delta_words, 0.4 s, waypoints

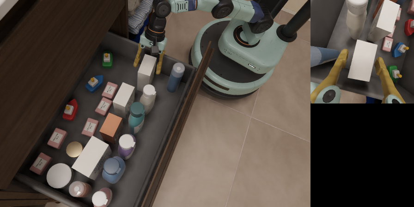R 39 774 460, -14 89 -43, -95 0 30, 72. Camera 915, 8 93 37, 100 -9 0

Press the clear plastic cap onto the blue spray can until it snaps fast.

R right 14 up 46 away 20 tipaway 2 cw 1
